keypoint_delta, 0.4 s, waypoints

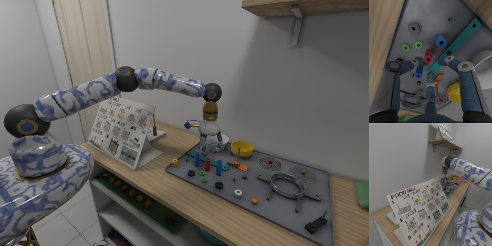R 101 401 666, -1 100 1, 54 0 84, 35, tips 0 -26 146, 22 13 146, -22 13 146. Base. Camera 504, 0 38 92, 100 0 0

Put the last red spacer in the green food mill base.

R503501496499499494507500499i500500500m500500500
